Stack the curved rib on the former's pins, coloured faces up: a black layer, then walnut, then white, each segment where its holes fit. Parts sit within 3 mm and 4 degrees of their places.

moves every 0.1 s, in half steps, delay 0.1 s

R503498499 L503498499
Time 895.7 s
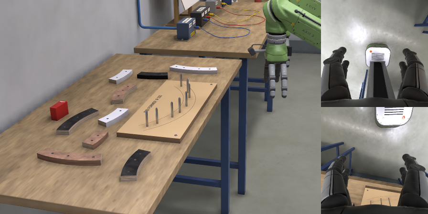C522 R608644720501600499494499400126t518426647i518574647m482574647r482426647e679609706 L588644642501600500506500600126t518574647i518426647m482426647r482574647e656609615

B502500499
B508499498
B516497497
R496502500 L496502500 B524495495
B532494492
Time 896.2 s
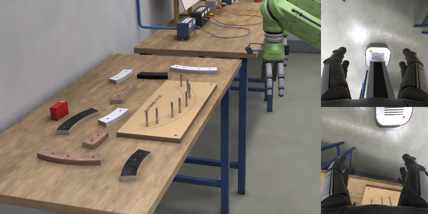C522 R605643721500600500493500400126t518426647i518574647m482574647r482426647e676609706 L585644644501600500507500600126t518574647i518426647m482426647r482574647e652609616

B539492491
B544491490
B549490489
B553490488
B556490487
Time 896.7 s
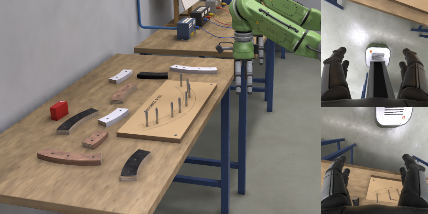C522 R584644731501600499490499401126t518426647i518574647m482574647r482426647e657609713 L561644654501600500511500599126t518574647i518426647m482426647r482574647e630609624

B557489487
B558489487
B556489487
B554489487
B551490488
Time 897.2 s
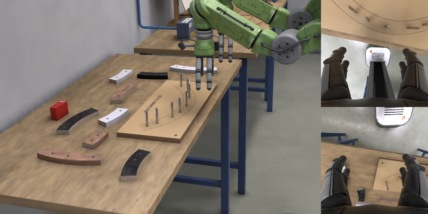C522 R557644745501600499485499401126t518426647i518574647m482574647r482426647e630609723 L530645669501600500516500599126t518574647i518426647m482426647r482574647e598609635

B547491489
B542492490
B536493492
B529495493
B521496495
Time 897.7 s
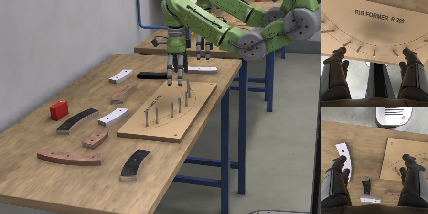C522 R538644756501600499481499402126t518426647i518574647m482574647r482426647e609609732 L508645682501600500519500598126t518574647i518426647m482426647r482574647e573609646

B514497497
hold
hold
hold
hold
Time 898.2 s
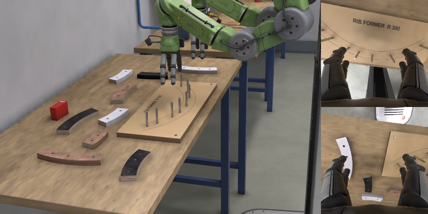C522 R535644759501600499480499402126t518426647i518574647m482574647r482426647e603609734 L504644684501600500520500598126t518574647i518426647m482426647r482574647e567609648

hold
hold
hold
hold
hold
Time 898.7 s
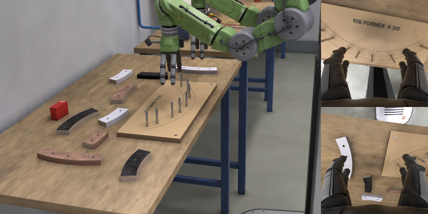C522 R534644759501600499480499402126t518426647i518574647m482574647r482426647e603609735 L504644684501600500520500598126t518574647i518426647m482426647r482574647e567609649

R493498503t500503500i500498500m500498500r500502500 L503500492500492500500t500497500i500503500m500503500r500497500
R478500510t500508500i500492500m500492500r500508500 L500502486500482500500t500492500i500509500m500509500r500491500
R453504518t500512500i500488500m500488500r500512500e456494515 L495506474500466500500t500488500i500512500m500512500r500488500e505502489
R432506526500502500500t500510500i500489500m500489500r500511500e440486521 L494510464500450500500t500489500i500511500m500511500r500489500e509496485
R421506533t500508500i500489500m500489500r500511500e429480527 L493512454500436500500t500492500i500511500m500511500r500489500e512494481
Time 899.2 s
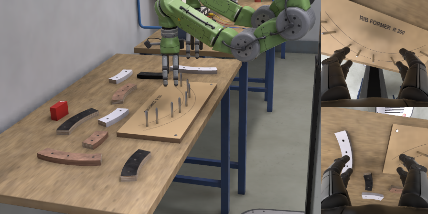C522 R527644762501600499480499402111t518436647i518564647m482564647r482436647e597608736 L503645680501600500501500600111t518564647i518437647m482437647r482564647e567609647

R417506536t500506500i500489500m500489500r500511500e427480527 L492512448500430500500t500494500i500511500m500511500r500489500e512496481
R414508536501502503500t500505500i500489500m500489500r500511500e421486529 L492510448500430500500t500495500i500511500m500511500r500489500e511498483
R411510537t500505500i500489500m500489500r500511500e418492529 L494510452500434500500t500494500i500511500m500511500r500489500e507496485
R410512536502502504500t500507500i500489500m500489500r500511500e417492531 L497508463498448499500t500493500i500511500m500511500r500489500e506496490
R410514536502502504500t500508500i500496500m500496500r500504500e418486529 L496504476497466501500t500492500i500504500m500504500r500496500e501500494
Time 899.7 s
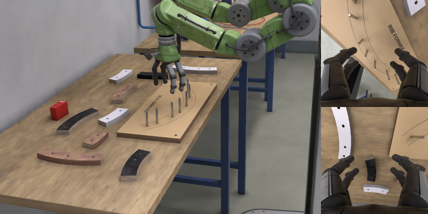C522 R504647772502600499479499402086t518446647i518548647m482548647r482452647e576603745 L501649667501600502442499582085t518553647i518453647m482453647r482548647e570608643

R413522533t500509500i500496500m500496500r500504500 L500502486499480502500t500492500i500505500m500505500r500495500e499498497
R423530533502502504500t500509500i500497500m500497500r500503500 L501500491500490500500t500491500
R451530522t500501500i500492499m500492499r500508499 L502500497500496500500t500495500i500514499m500514499r500486499
R477526511t500513498i500474495m500474495r500526495 Lt500502500i500501500m500501500r500499500
R493518503t500501500i500500499m500500499r500500499 Lt500499500
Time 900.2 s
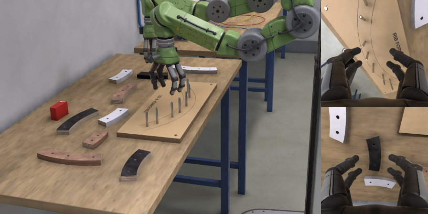C522 R484655780502600499477500403067t518456647i518539647m482539647r482461647e557600752 L500649664501600501432500573063t518542647i518463647m482463647r482537647e571608642

R500510500t500501500i500507501m500507501r500493501 L504498498
Ri500513502m500513502r500487502
hold
hold
Ri500501500m500501500r500499500
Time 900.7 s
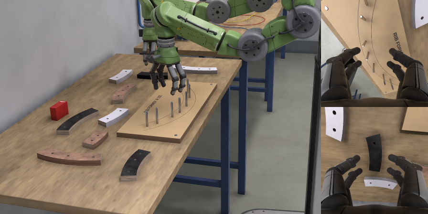C522 R484657780501600500477500403065t518459647i518540647m482540647r482460647e556601752 L500649664501600501432500573066t518541647i518459647m482459647r482541647e571608642

hold
hold
R506496499 L504498498
L506498499
R504496498
L503498499
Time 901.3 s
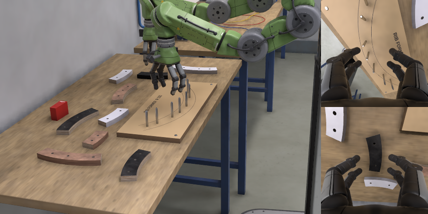C522 R484657780501600500477500403066t518459647i518541647m482541647r482459647e557601752 L500649664501600501432500573066t518541647i518459647m482459647r482541647e571608641

hold
hold
R499520497
R496540495497500501500
R496546495
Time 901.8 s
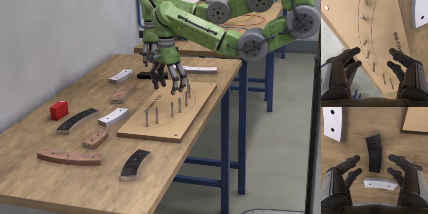C522 R484660780501600499477500403066t518459647i518541647m482541647r482459647e557601752 L500649664501600501432500573066t518541647i518459647m482459647r482541647e571608641

R499542497
R502542497502498501500
R504540498
R504526498
R503512499
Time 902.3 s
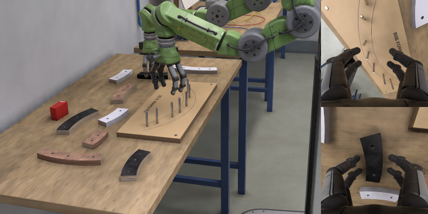C522 R483672779501600499478499402066t518459647i518541647m482541647r482459647e556604752 L500649664501600501432500573066t518541647i518459647m482459647r482541647e571608641

hold
hold
hold
Rt500506500i500494500m500494500r500506500
R503500499t500511500i500489500m500489500r500511500
Rt500512500i500488500m500488500r500512500
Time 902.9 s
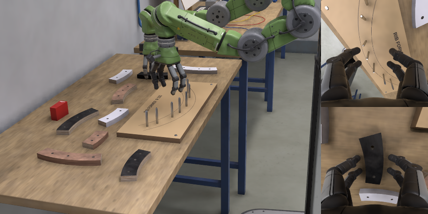C522 R483673779501600499478499402060t518462647i518538647m482538647r482462647e556605752 L500649664501600501432500573066t518541647i518459647m482459647r482541647e571608641

R503500499t500512500i500488500m500488500r500512500
Rt500504499i500495499m500495499r500505499
Rt500513496i500482495m500482495r500518495
R503484499t500523491i500467487m500468487r500532487
R503462499t500529488i500460481m500460481r500540481
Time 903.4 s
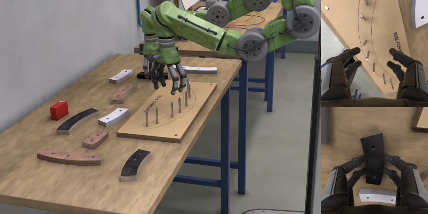C522 R484673779501600499478499402039t518473646i518528646m482527646r482472646e556605752 L500649664501600501432500573066t518541647i518459647m482459647r482541647e571608641

R505432496500496500500m500461482r500539482
R509412489500490500500i500461482
R519408469500468500500t500527489
R533418447501446498500
R540448435501432498500
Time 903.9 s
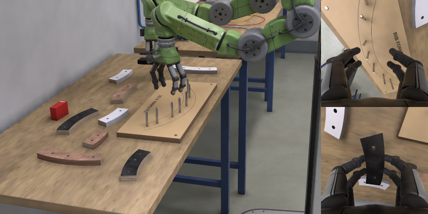C522 R486653775500600500495500400037t518474646i518527646m482527646r482473646e559602750 L500649664501600501432500573066t518541647i518459647m482459647r482541647e571608641

R540476431499426497500
R542492428499424497500
R544496426499424497500
R544500429499424497500
R543502430498426499500
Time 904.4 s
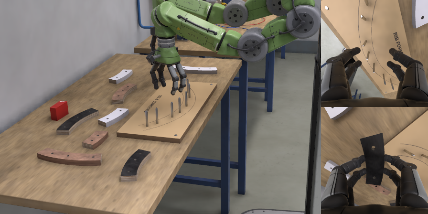C522 R497648756500600501559500419037t518474646i518527646m482527646r482473646e571602741 L500649664501600501432500573066t518541647i518459647m482459647r482541647e571608641

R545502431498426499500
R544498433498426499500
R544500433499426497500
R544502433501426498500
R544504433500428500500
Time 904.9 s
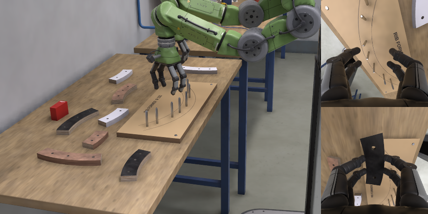C522 R508649737500600501597500476037t518474646i518527646m482527646r482473646e583602734 L500649664501600501432500573066t518541647i518459647m482459647r482541647e571608641

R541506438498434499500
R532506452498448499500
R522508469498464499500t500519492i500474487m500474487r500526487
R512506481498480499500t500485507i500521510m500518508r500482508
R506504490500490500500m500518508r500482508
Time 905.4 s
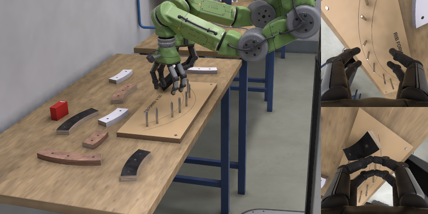C522 R517650724500600501597500525000t518492640i518502638m482505639r482495639e592602731 L501649664501600501432500573066t518541647i518459647m482459647r482541647e571608641

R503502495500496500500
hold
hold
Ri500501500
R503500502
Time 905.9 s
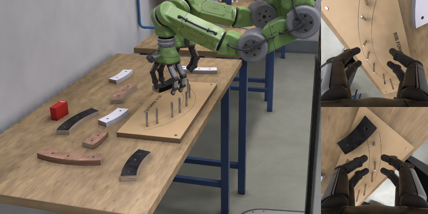C522 R517651723500600501596500527030t518477647i518523647m482523646r482477646e593602731 L500649664501600501432500573066t518541647i518459647m482459647r482541647e571608641

hold
hold
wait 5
R500490500t500494500i500506500m500506500r500494500
R496482502500504500500t500489500i500511500m500512500r500488500
R487486506500522500500t500484500i500516500m500516500r500484500
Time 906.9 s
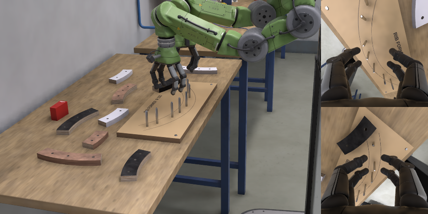C522 R517650724500600501596500527032t518476647i518524647m482524646r482476646e593602731 L500649664501600501432500573066t518541647i518459647m482459647r482541647e571608641

R477494511500540500500t500487500i500513500m500513500r500487500
R466498517500554500500i500509500
R460498520500562500500m500504500r500496500e458496503
R458498519500566500500e458498503 Le500496500
R459500517502564501500
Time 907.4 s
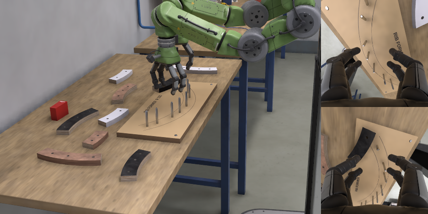C522 R509649727501600500599499488065t518459647i518540647m482540646r482460646e585602731 L500649664501600501432500573066t518541647i518459647m482459647r482541647e571608641

R462500516502560501500
R467498515499554502500
R477498511499540502500
R484498507501526503500
R492498502502516501500
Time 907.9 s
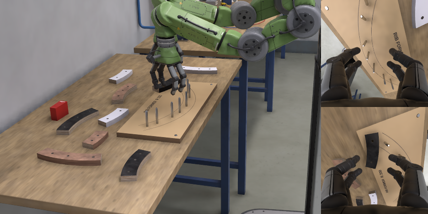C522 R499649732502600500580499441066t518459647i518541647m482541646r482459646e575603732 L500649664501600501432500573066t518541647i518459647m482459647r482541647e571607641

R497498501500508500500
hold
hold
hold
R503522499
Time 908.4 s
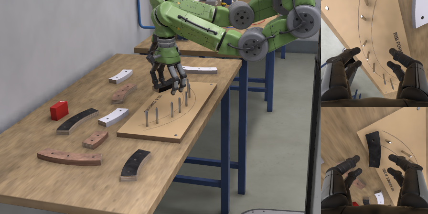C522 R497649732501600500575499434066t518459647i518541647m482541646r482459646e573603732 L500649664501600501432500573066t518541647i518459647m482459647r482541647e571607641

R503544499
R501554498
R500554500
R502556501
R502552501
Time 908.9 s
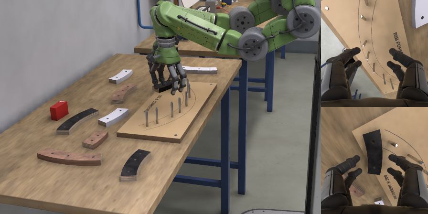C522 R497661732502600500576499435066t518459647i518541647m482541646r482459646e574608732 L500649664501600501432500573066t518541647i518459647m482459647r482541647e571607641

R503536499
R503518499
hold
R502500501502500501500
hold
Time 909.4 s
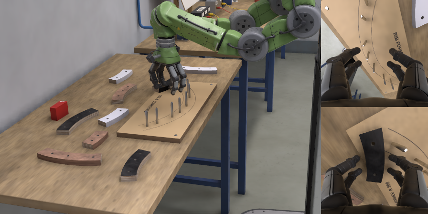C522 R497668732501600500576499435066t518459647i518541647m482541646r482459646e575611732 L500649664501600501432500573066t518541647i518459647m482459647r482541647e571607641

hold
R503500499t500503500i500497500m500497500r500503500
Rt500508500i500492500m500492500r500508500
R503500499t500512500i500488500m500488500r500512500
R502500501t500512500i500488500m500488500r500512500
R503502499t500511500i500488500m500489500r500511500
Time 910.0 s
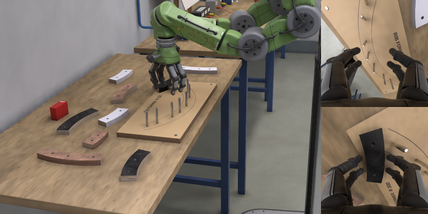C522 R497668732501600501576500435053t518466647i518535647m482534647r482466647e575611732 L500649664501600501432500573066t518541647i518459647m482459647r482541647e571607641

R503500499t500507498i500490497m500490498r500510498
R503486499t500517494i500475491m500475492r500524492
R503468499t500527489i500462483m500462483r500538483
R506436499500494500500t500528488i500461481m500461481r500539481
R514416497500484500500i500461482m500462482r500539482
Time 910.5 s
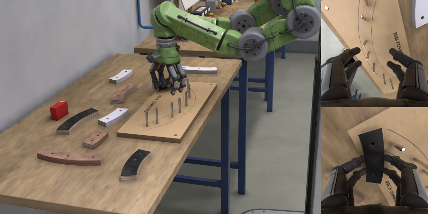C522 R497666732501600501576500435038t518473646i518527646m482527646r482473646e575610732 L500649664501600501432500573066t518541647i518459647m482459647r482541647e571607641

R529420487500462500500
R547442477500440500500r500538482
R555468473500430500500
R553490472499426497500
R549502474499430497500
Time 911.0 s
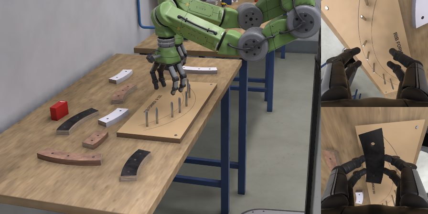C522 R506649728499600501595501469037t518474646i518527646m482527646r482473646e583604731 L500649664501600501432500573066t518541647i518459647m482459647r482541647e571607641

R545508476501436498500
R537508483501450498500
R525506490501466498500
R515502495498482499500
R509502496498492499500e506492501
